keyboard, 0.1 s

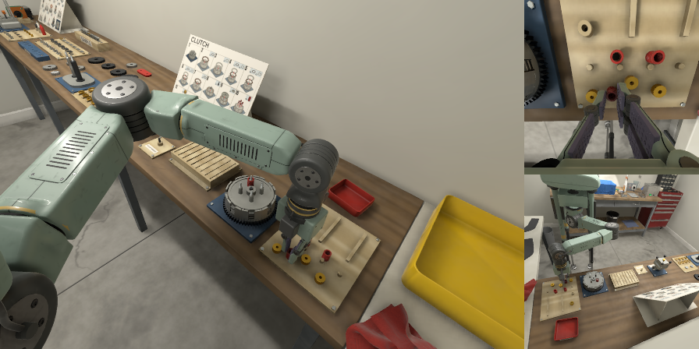R 108 503 322, 1 100 0, 73 0 -68, 17. Base. Camera 547, 5 66 75, 100 -8 0

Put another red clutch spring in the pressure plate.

> a1 r10 w1 x5
